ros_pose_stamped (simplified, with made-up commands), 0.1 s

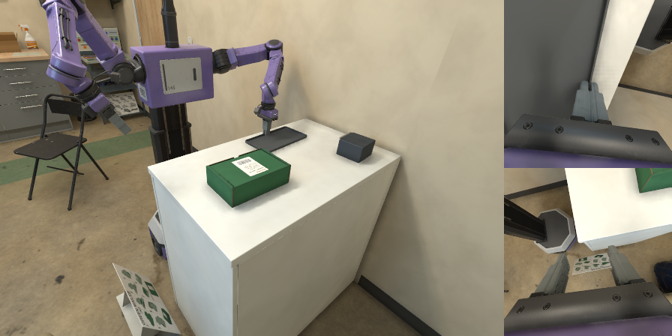R 427 -358 1099, 0 49 -87, 100 0 0, 64. L 416 289 917, 0 1 -100, -100 -7 0, 3. Base. Camera 1309 -523 1442, -66 54 -52, 61 79 4
right_pose: {position: {x: 0.4273, y: -0.3578, z: 1.0991}, orientation: {x: -0.683, y: -0.685, z: -0.180, w: 0.178}}
right_gripper: {position: 0.0643}
left_pose: {position: {x: 0.4160, y: 0.2891, z: 0.9174}, orientation: {x: -0.732, y: 0.681, z: 0.003, w: 0.002}}
left_gripper: {position: 0.0030}
base: {forward: 0.0000, left: 0.0000, turn_left: 0.000}

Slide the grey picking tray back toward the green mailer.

right_pose: {position: {x: 0.4273, y: -0.3583, z: 1.0989}, orientation: {x: -0.683, y: -0.685, z: -0.180, w: 0.179}}
left_pose: {position: {x: 0.4173, y: 0.2365, z: 0.9178}, orientation: {x: -0.731, y: 0.682, z: -0.001, w: 0.001}}
left_gripper: {position: 0.0003}
